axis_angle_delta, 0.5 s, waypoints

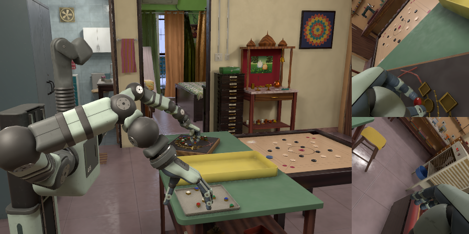R 479 -362 235, 0 0 -100, 100 0 0, 81, tips 13 -10 103, 18 89 104, 3 90 105, -11 90 102. L 515 629 69, 1 0 -100, -87 -49 -1, 5, tips 13 -27 104, 13 -51 105, 5 -38 52, -8 -36 47. Base. Camera 487 -1018 595, -5 97 -23, 100 5 -1

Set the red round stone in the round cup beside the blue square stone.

right position: 0.0 0.0 0.0
left position: 0.1 0.0 -1.4; gripper: 0.0; thumb: 0.1 -0.9 -0.3; index: 0.2 0.8 -0.3; middle: 0.0 0.0 0.0; ring: 0.0 0.1 0.0
base: 0.0 0.0 0.0
